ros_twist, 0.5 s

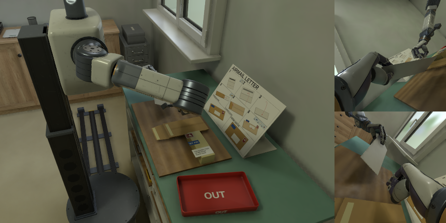R 471 -18 91, 11 41 -91, 23 88 42, 0, tips 21 44 80, 17 48 125, 6 44 75, -10 40 66, -22 39 60. L 415 212 139, 61 -62 -49, -34 35 -87, 0, tips 15 -43 122, 23 -56 124, 7 -55 124, -11 -42 56, -22 -41 51. Base. Camera 58 -1005 854, 27 76 -60, 95 -32 2

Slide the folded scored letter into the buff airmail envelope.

right_twist: {linear: {x: 0.002, y: -0.004, z: 0.005}, angular: {x: 0.00, y: 0.00, z: 0.00}}
right_gripper: {position: 0.000}
right_thumb: {thumb_x: 0.000, thumb_y: 0.000, thumb_z: 0.000}
right_index: {index_x: 0.000, index_y: 0.000, index_z: 0.000}
right_middle: {middle_x: 0.000, middle_y: 0.000, middle_z: 0.000}
right_ring: {ring_x: 0.000, ring_y: 0.000, ring_z: 0.000}
right_little: {little_x: 0.000, little_y: 0.000, little_z: 0.000}
left_twist: {linear: {x: 0.000, y: 0.000, z: 0.039}, angular: {x: -0.07, y: -0.08, z: 0.00}}
left_gripper: {position: 0.000}
left_thumb: {thumb_x: 0.000, thumb_y: 0.000, thumb_z: 0.000}
left_index: {index_x: -0.001, index_y: 0.004, index_z: -0.001}
left_middle: {middle_x: -0.001, middle_y: 0.004, middle_z: -0.003}
left_ring: {ring_x: 0.000, ring_y: 0.000, ring_z: 0.000}
left_little: {little_x: 0.000, little_y: 0.000, little_z: 0.000}
cmd_vel: {linear: {x: 0.000, y: 0.000}, angular: {z: 0.000}}
